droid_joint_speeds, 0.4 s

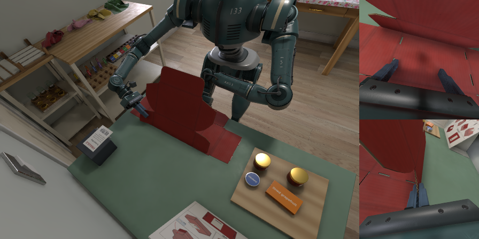R joints 50 41 -49 72 112 -70 -109, 552 -168 50, 9 82 -56, 84 24 48, 2. L joints 60 23 -94 118 10 -94 95, 445 28 18, 75 -1 -66, -1 -100 0, 103. Torso joints 390. Base. Camera 855 338 704, -43 -42 -80, -55 82 -14

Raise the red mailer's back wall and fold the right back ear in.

[0.01, 0.03, -0.04, 0.03, 0.04, 0.17, 1.12, 0.96, 0.00, 0.00, 0.00, 0.00, 0.00, 0.00, 0.00, 0.06, 0.000, 0.000, 0.000, 0.000]
